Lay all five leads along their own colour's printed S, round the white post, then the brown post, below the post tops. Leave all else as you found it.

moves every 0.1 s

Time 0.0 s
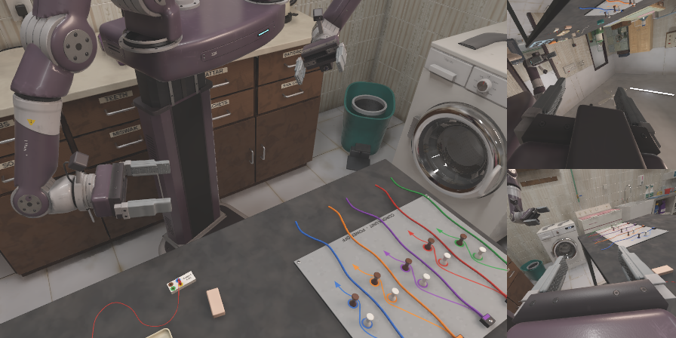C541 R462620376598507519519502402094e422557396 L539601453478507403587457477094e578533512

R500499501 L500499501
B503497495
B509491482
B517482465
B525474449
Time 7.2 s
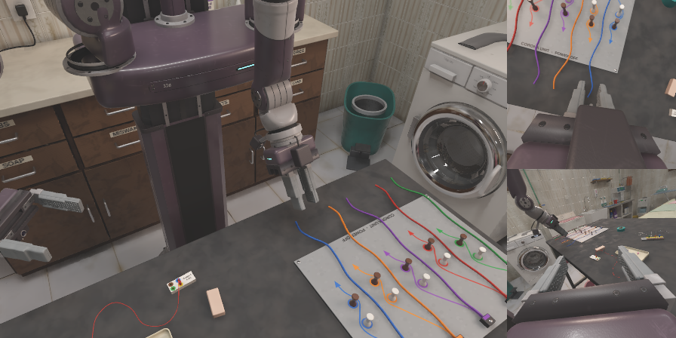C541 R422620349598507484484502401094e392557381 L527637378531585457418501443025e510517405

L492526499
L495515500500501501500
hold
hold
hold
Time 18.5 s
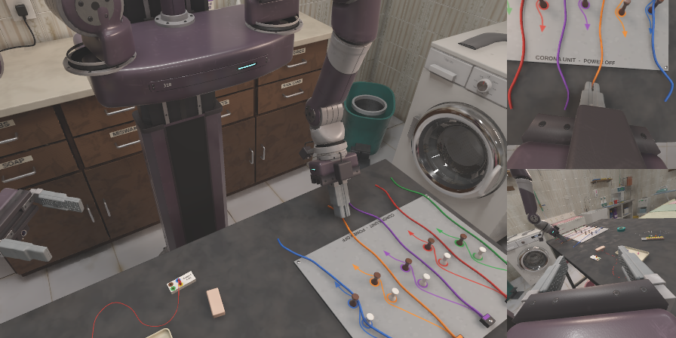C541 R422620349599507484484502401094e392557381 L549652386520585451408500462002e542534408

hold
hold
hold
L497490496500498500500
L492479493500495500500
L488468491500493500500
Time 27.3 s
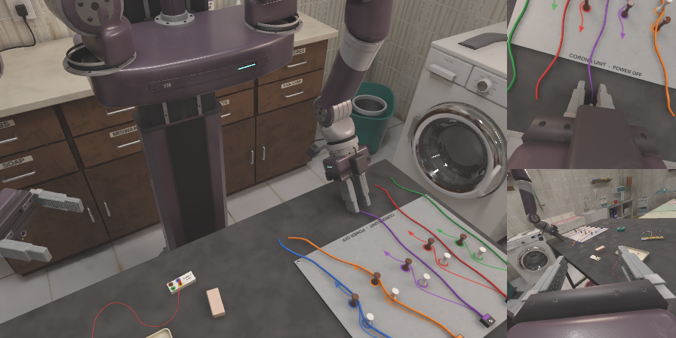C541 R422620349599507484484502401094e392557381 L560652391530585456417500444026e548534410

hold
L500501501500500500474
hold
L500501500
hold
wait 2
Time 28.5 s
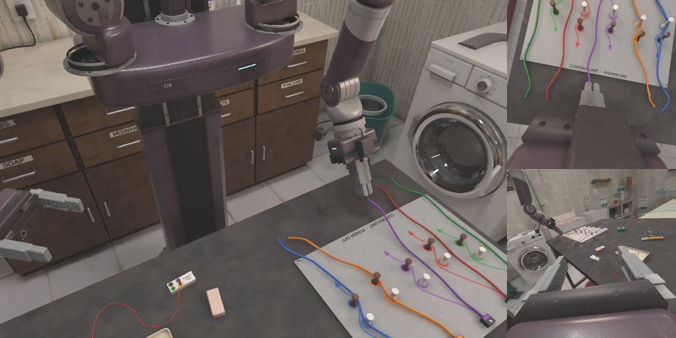C541 R422620349599507484484502401094e392558381 L560638390527585454413500450002e547521414

L499457488
L498460485499501500500
L498463484498499499500e478468511
L498468484
L498474487498498500500
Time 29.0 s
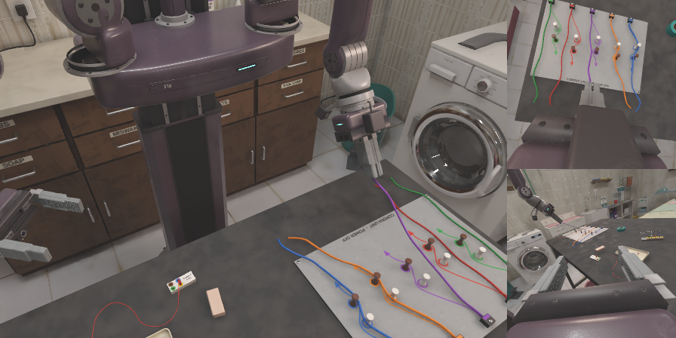C541 R422620349599507484484502401094e392558381 L559619382528583452413500450002e538503419

L499485493
hold
hold
L502500500
hold
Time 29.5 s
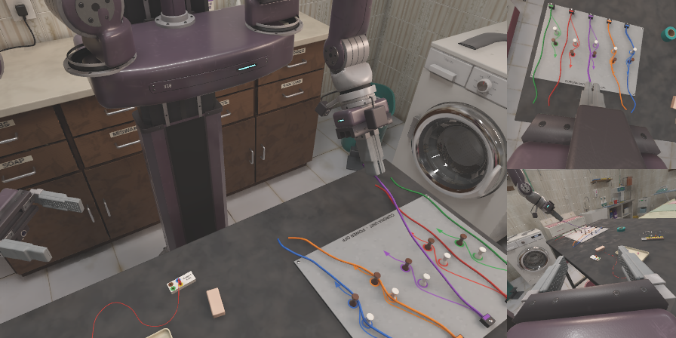C541 R422620349599507484484502401094e392557381 L559617380528583452414500449002e536500419

hold
L499487490499499499500
L498474478498499498500
L494468467498498498500
L490470462497497499500
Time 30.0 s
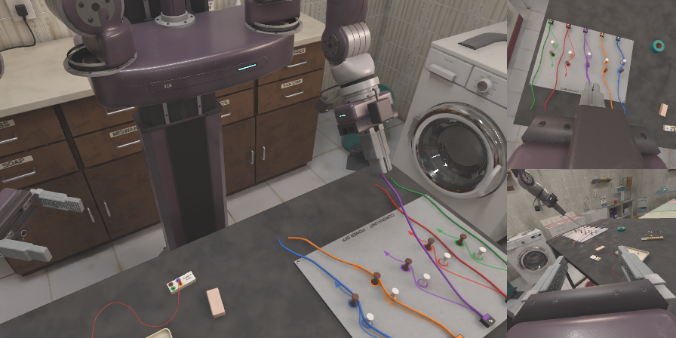C541 R422620349599507484484502401094e392557381 L557607370532581450415501447002e531495420

L485478458497496499500
L480488457498496499500
L474501458498496499500
L472510462498496500500
L473519470499497500500
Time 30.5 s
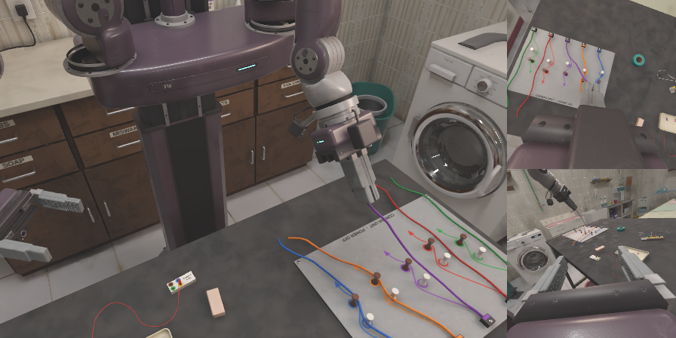C541 R422620349599507484484502401094e392557381 L546605350536579451419501441002e520495408

L478523479500498501500
L485524490
L490523500
L498520515500501501500
L505517528501502502500
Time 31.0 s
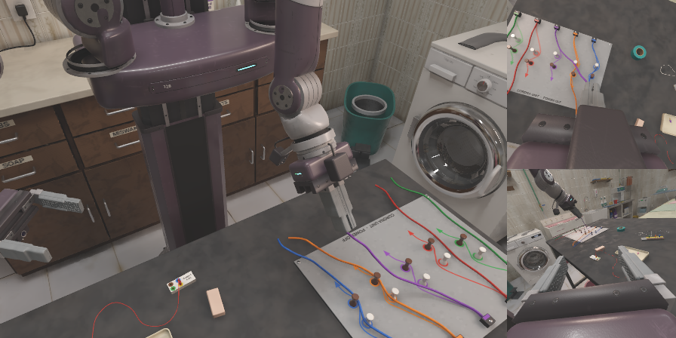C541 R422620349599507484484503401094e392557381 L538618348536580452420500440002e516505399

L514511537502502502500
L521505541502502501500
L529495538501503501500
L534485532501505500500
L540478524500506499500
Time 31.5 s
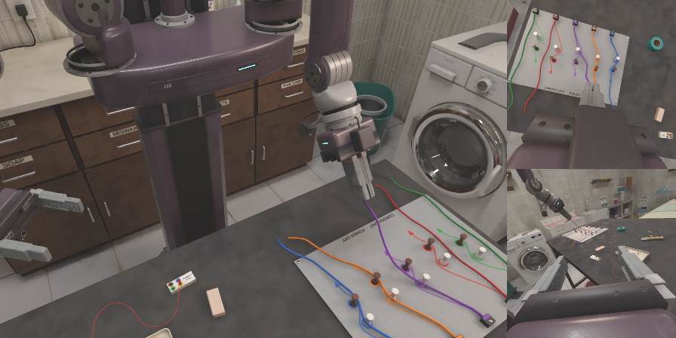C541 R422620349599507484484502401094e392557381 L552616365531582451416500446002e527502410

L544477519499507499500
L548481515499507499500
L550487514499508498500
L552494512499509498500
L551502513499510499500
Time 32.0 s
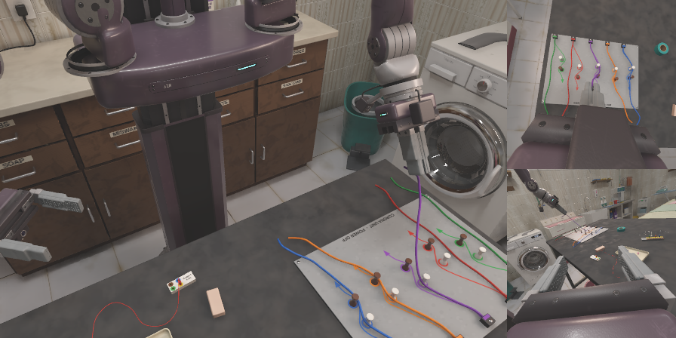C541 R422620349599507484484502401094e392558381 L577609372524580445408500460002e544497422

L547510514500508499500
L541518516500506499500
L533527519501504499500
L525536523501503500500
L515540524502501500500
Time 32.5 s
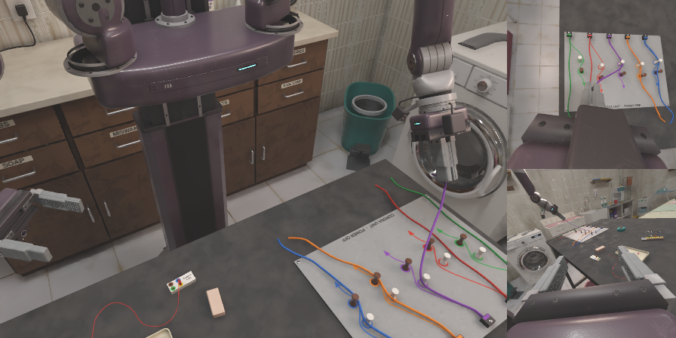C541 R422620349599507484484502401094e392558381 L595623381518580443405499468002e564508425

L504541522502499500500
L489540520503498500500
L475538518504496500500
L463532515504495501500
L456527511503494501500
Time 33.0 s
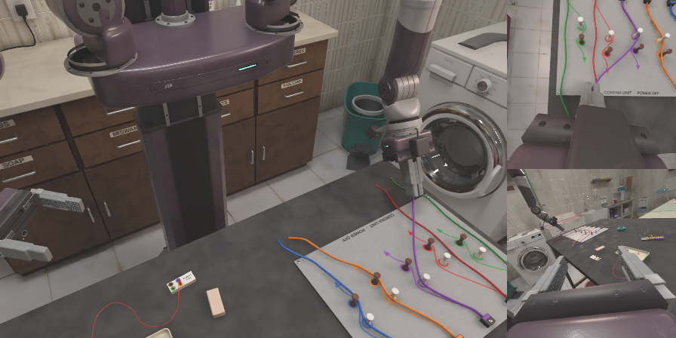C541 R422620349599507484484502401094e392557381 L585642390520584449407500463002e567523425

L451521505502495501500
L449516500502495501500
L449509493501495501500
L450504487500494500500
L453500482499493500500
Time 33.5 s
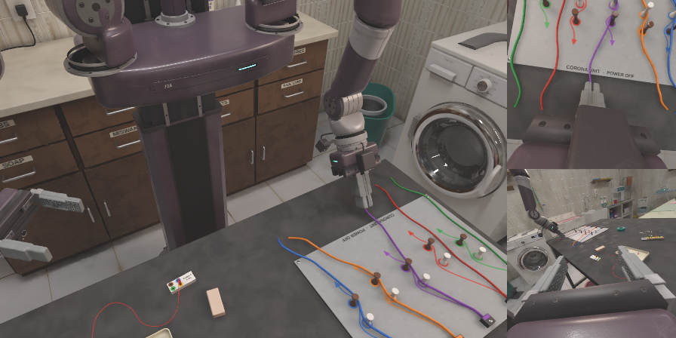C541 R422620349599507484484502401094e392557381 L559648388525585454412501453002e550529412

L458498478499492501500
L466501476499492501500
L475506478500493501500
L484511484500495501500
L491512490500497501519
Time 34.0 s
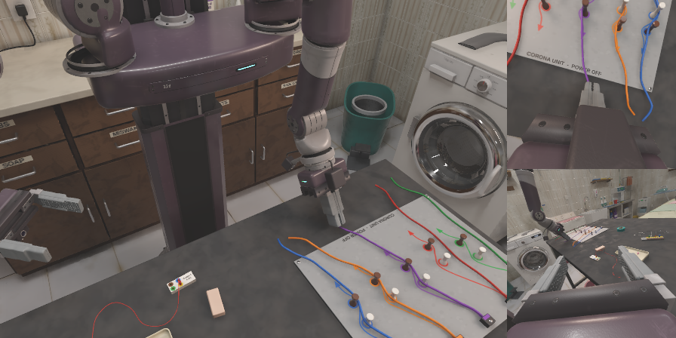C541 R422620349599507484484502401094e392557381 L545651378531585457418500442002e529531400

L496508495
hold
L500499501499500500500
hold
hold
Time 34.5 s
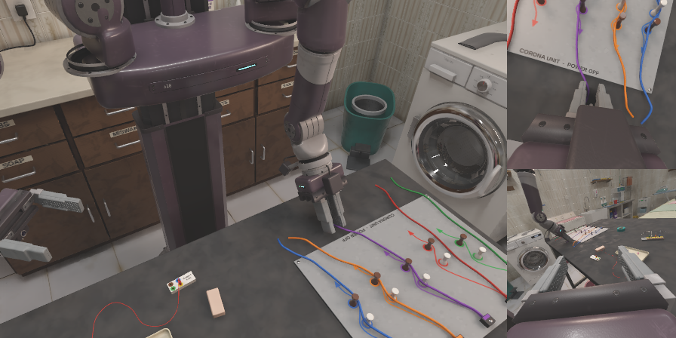C541 R422620349599507484484502401094e392557381 L544652377531585457419500441021e527534398

hold
L505488504500501500504
L509477509500502500500
L518475518500504500500
L528480526500505499500
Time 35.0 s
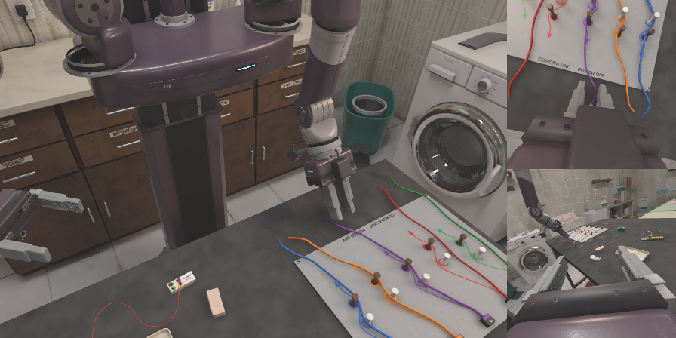C541 R422620349599507484484503401094e392557381 L547645380530585456417500444025e532527402

L535487533500506499500
L538493536500506500500
L538497536501506500500
L538499536501506499500
L536501535501506499500
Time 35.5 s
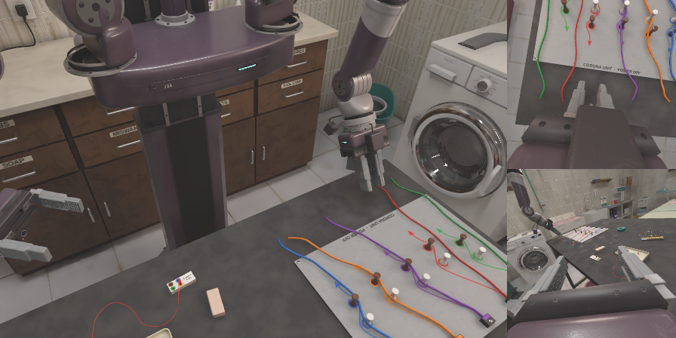C541 R422620349599507484484502401094e392558381 L566641396524585453411500454025e556523421

L533503533500505500500
L529503528500504500500
L522503523501503500500
L513502512
hold
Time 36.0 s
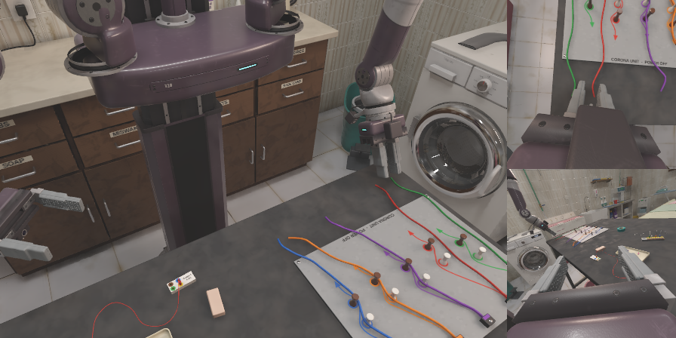C541 R422620349599507484484502401094e392558381 L579643408521585451408500461025e568524437

L500499500
hold
L500501499
L502510492
L504518485
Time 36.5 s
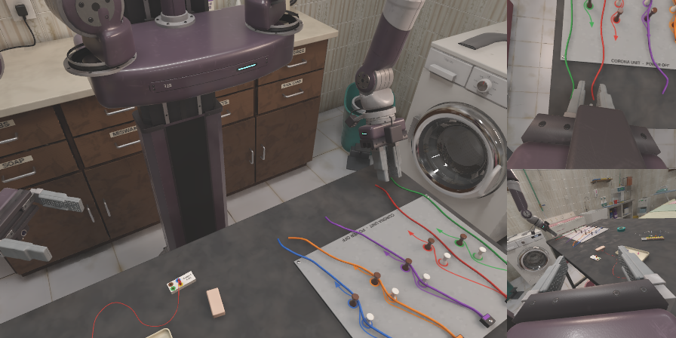C541 R422620349599507484484502401094e392557381 L580646406521585451408500460025e568526435

L504520486
L502516491
L501511496
L500507499
hold
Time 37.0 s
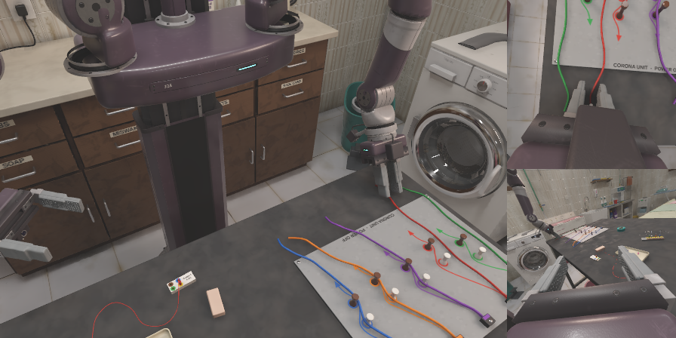C541 R422620349599507484484502401094e392557381 L581652402521585451408500460025e569534431

L499501501500501500500
L499501501500501500474
hold
hold
hold
